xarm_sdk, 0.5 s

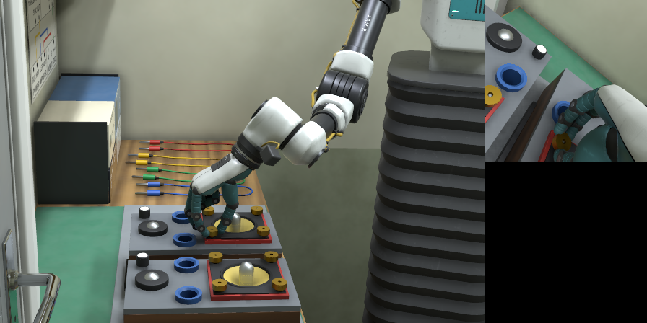R 563 -421 131, 0 0 -100, 33 -94 0, 13, tips 11 32 124, 24 59 124, 6 61 126, -10 43 56, -22 42 51. Base. Camera 1743 -95 697, -92 -21 -34, -24 97 4
arm.set_servo_cartesian([562.7, -420.8, 131.0, 179.9, -0.1, 19.3])
arm.set_gripper_position(117)
arm.move_thumb(11.4, 31.9, 123.6)
arm.move_index(24.4, 58.8, 124.4)
arm.move_middle(6.1, 61.5, 125.8)
arm.move_ring(-10.0, 43.0, 55.9)
arm.move_little(-21.8, 41.8, 51.2)
base.move(0.0, 0.0, 0.0)

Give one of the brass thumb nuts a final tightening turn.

arm.set_servo_cartesian([562.0, -421.6, 131.3, 180.2, 0.2, 60.3])
arm.set_gripper_position(263)
arm.move_thumb(14.5, 23.8, 123.7)
arm.move_index(23.4, 69.6, 124.4)
arm.move_middle(6.2, 68.8, 124.8)
arm.move_ring(-10.0, 42.0, 58.9)
arm.move_little(-21.8, 40.8, 54.2)
base.move(-0.1, 0.0, 0.0)
